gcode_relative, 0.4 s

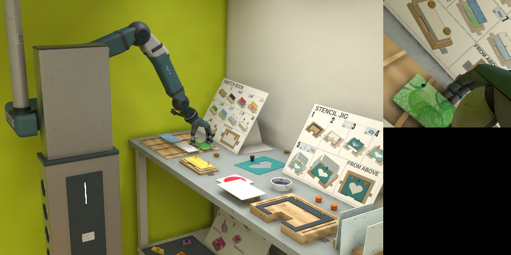R 79 -622 16, 0 -1 -100, 0 -100 1, 57, tips 15 8 125, 21 80 126, 4 80 125. Base. Camera -1719 455 683, 84 -48 -27, -50 -87 0

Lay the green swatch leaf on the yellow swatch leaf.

G91 G1 X-0.4 Y1.2 Z14.6 A0.0 B0.0 C0.0 S40.4
M100 (thumb) 0.0 2.8 0.0
M100 (index) 0.3 -2.1 -0.6
M100 (middle) 0.0 -1.3 -0.3
